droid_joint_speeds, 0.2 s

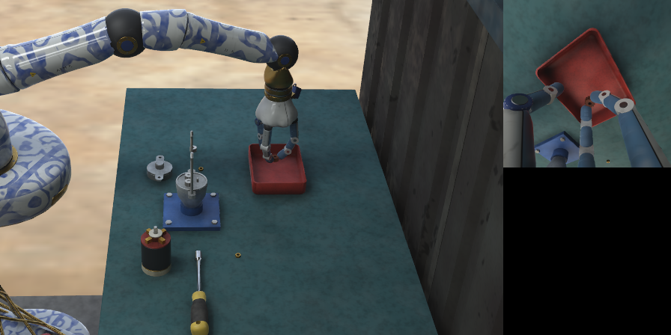R joints -29 64 8 44 -7 72 72, 604 334 65, 0 0 -100, 79 -61 0, 36, tips 0 -48 147, 14 6 149, -14 7 149. Torso joints 524. Base. Camera 1089 -1169 1113, -28 77 -57, 93 36 4

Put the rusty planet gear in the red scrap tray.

[0.00, 0.02, 0.00, 0.00, 0.00, -0.03, 0.00, 0.85, 0.000, 0.000, 0.000, 0.000, 0.000, 0.000, 0.000, 0.000, 0.000, 0.000, 0.000, 0.000, 0.00]
